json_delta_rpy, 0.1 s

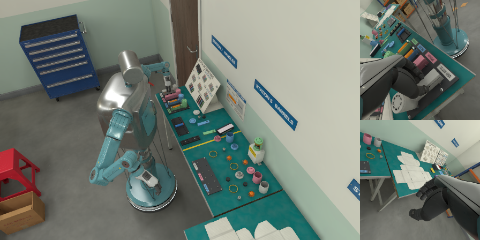R 287 -521 330, 1 0 -100, 91 -42 1, 38, tips 15 20 125, 21 73 125, 4 73 125. L 95 612 55, -9 15 -98, -45 88 17, 18, tips 15 -29 124, 21 -63 125, 3 -63 126. Base. Camera 628 -1171 1536, -17 68 -71, 98 17 -7

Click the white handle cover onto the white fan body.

{"left": {"position": {"x": -0.4, "y": 0.7, "z": -0.6}, "rotation": {"roll": -2.4, "pitch": -1.2, "yaw": 0.0}, "grip": 0.04}}
